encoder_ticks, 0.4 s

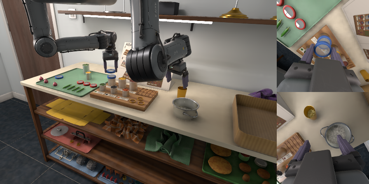R joints -30 13 14 124 -43 -74 64, 315 -337 958, 32 -13 -94, -39 -92 0, 94. L joints -2 7 -32 103 28 -99 46, 370 112 931, 0 1 -100, 66 -75 0, 57. Torso joints 617. Base. Camera -516 -498 1289, 82 38 -43, 43 -90 3
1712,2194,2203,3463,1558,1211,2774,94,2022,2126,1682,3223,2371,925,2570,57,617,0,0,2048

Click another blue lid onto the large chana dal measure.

1712,2194,2204,3463,1557,1211,2774,94,2091,2065,1589,3124,2366,940,2632,48,617,0,0,2048
